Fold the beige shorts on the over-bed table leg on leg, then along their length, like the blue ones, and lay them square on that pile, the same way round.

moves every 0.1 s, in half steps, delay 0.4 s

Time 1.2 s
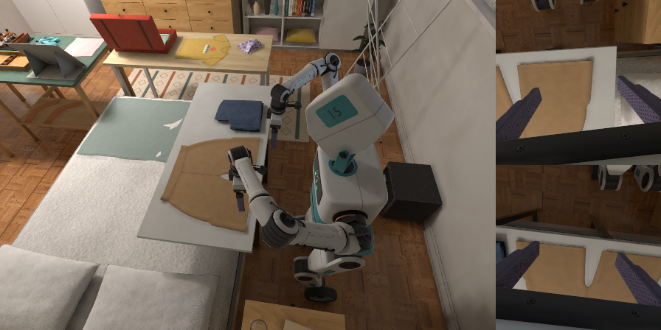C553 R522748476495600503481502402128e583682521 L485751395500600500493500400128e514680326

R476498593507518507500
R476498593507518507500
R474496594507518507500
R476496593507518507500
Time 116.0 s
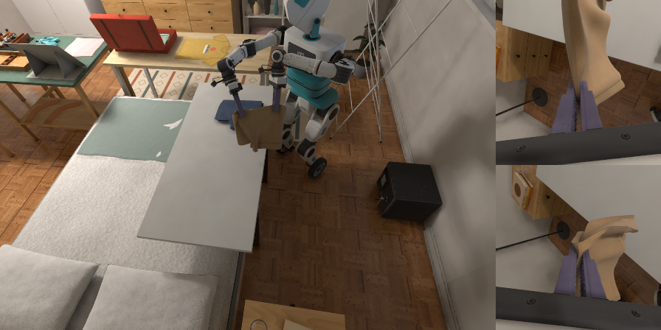C553 R481744509529575441490564576007e492713613 L523745518493589455477542588007e598690515

B502500468
R501500499 L501500499 B501500476
R501500499 B501500484
R503500497 L503498497 B500500492
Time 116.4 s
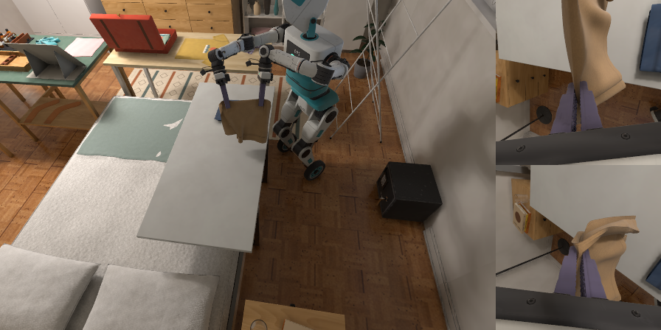C553 R463744528519575437502564577007e489713630 L505744530486589457491542590007e577690515

hold
hold
R500498500
hold
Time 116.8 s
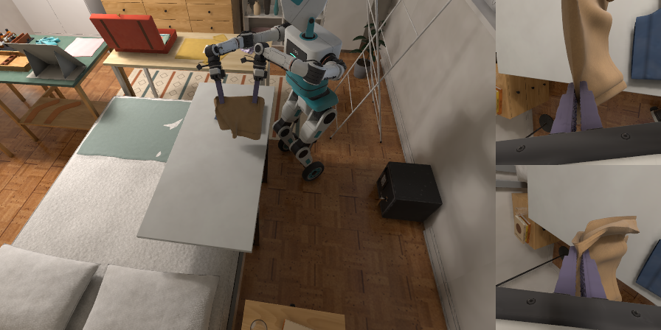C553 R456745536515575436507564577007e489713637 L498745536483589458497542591007e568690516

hold
hold
hold
hold
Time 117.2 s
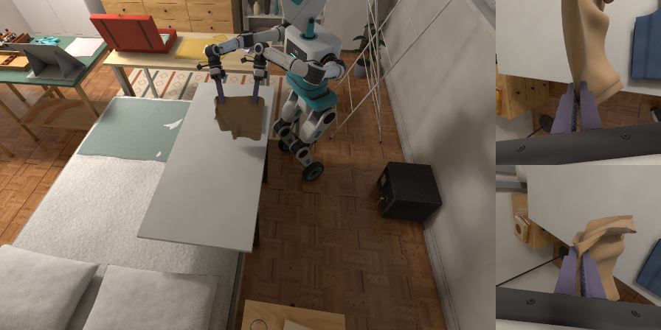C553 R456745536515575436507564577007e490712637 L499744536483589458497542591007e568690516

hold
hold
hold
hold
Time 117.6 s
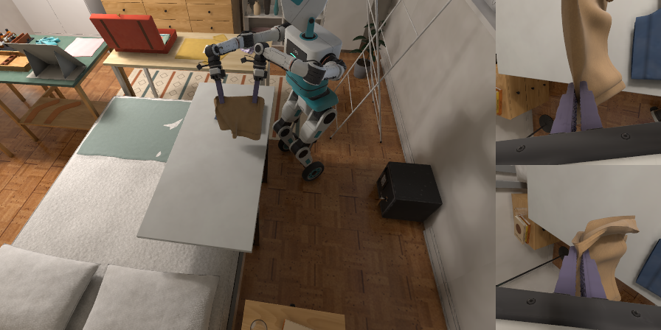C553 R456744536515575436507564577007e490712637 L499744536483589458497542591007e568690516

hold
hold
hold
hold
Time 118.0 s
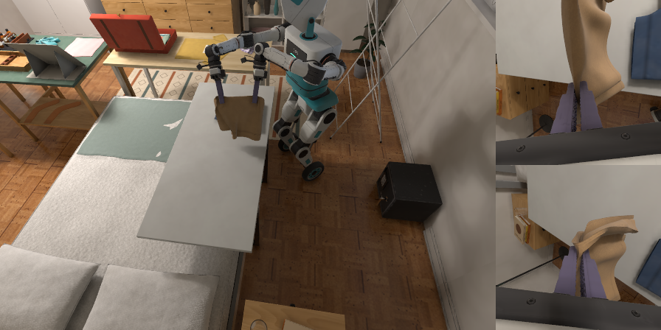C553 R456744536515575436507564577007e490712637 L499744536483589458497542591007e568690516

hold
hold
hold
hold
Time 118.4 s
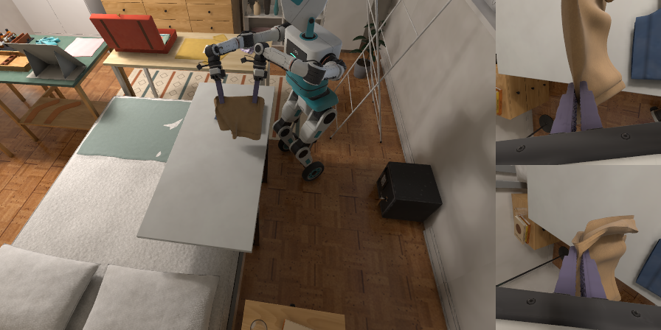C553 R456744536515575436507564577007e490712637 L499744536483589458497542591007e568690516

hold
hold
hold
hold
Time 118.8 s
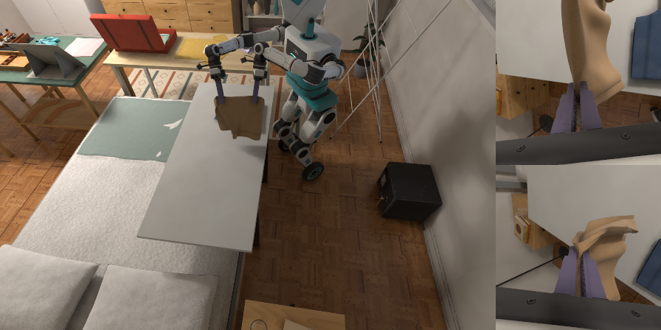C553 R456744536515575436507564577007e490712637 L498744536483589458497542591007e568690516

hold
hold
hold
hold
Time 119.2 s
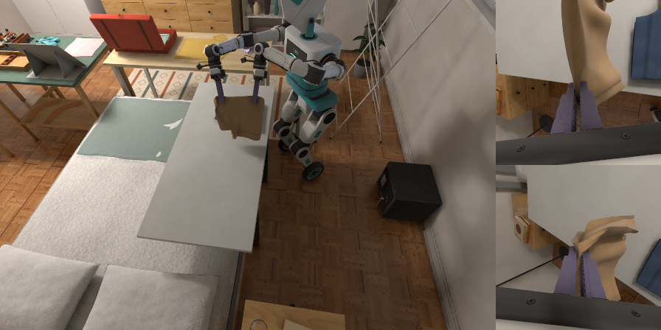C553 R456744536515575436507564577007e490712637 L498744536483589458497542591007e568690516

hold
hold
hold
hold
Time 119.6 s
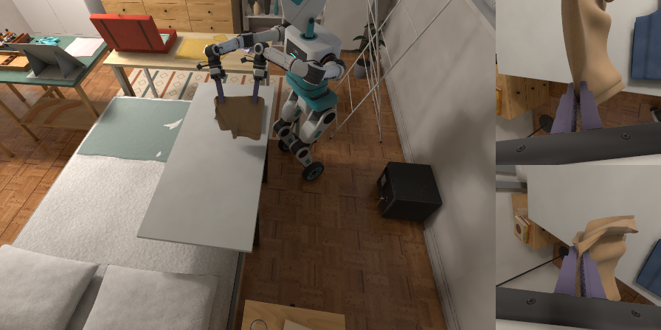C553 R456744536515575436507564577007e490712637 L498744536483589458497542591007e568690516

hold
hold
hold
hold
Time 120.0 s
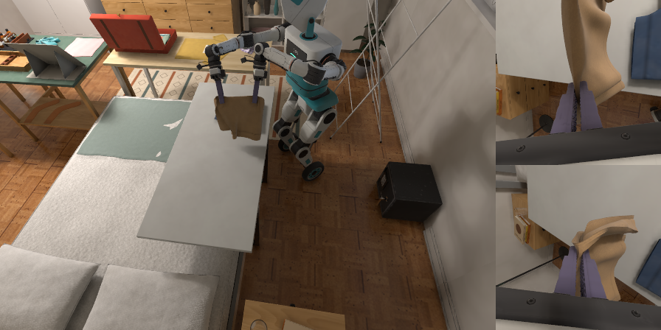C553 R456744536515575436507564577007e490712637 L498744536483589458497542591007e568690516

hold
hold
hold
R491508508500502500500 L491508506500502500500
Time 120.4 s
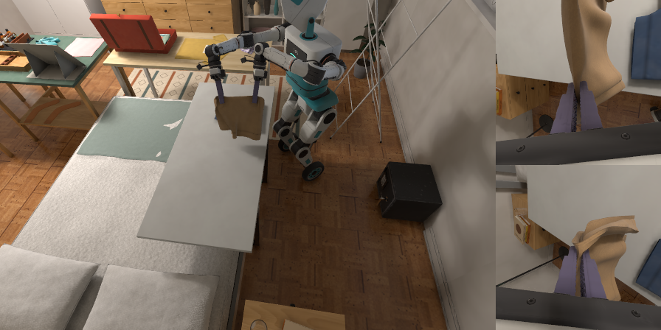C553 R456744536515575436507564577007e490712637 L498744536483589458497542591007e568690516

R481518515499504499500 L483518508500504500500
R477522519499506499500 L479522510499506499500
R480522519499506499500 L479522512499506499500
R480522519499504499500 L480522514500506500500
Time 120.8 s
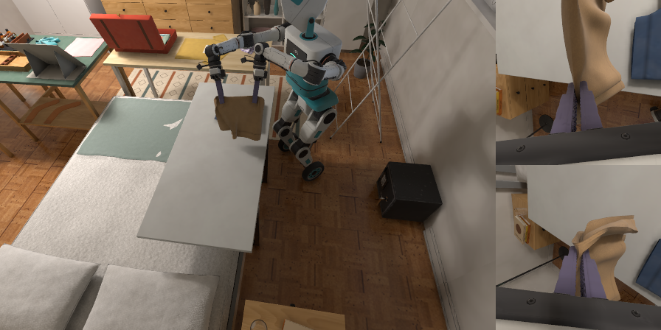C553 R456745536515575436507564577007e490712637 L498745536483589458497542591007e568690516

R480522519500504497500 L481522512500506500500
R481524521499504499500 L483522514499506499500
R481524521499504499500 L483522514499506499500
R484524521497504497500 L486524517
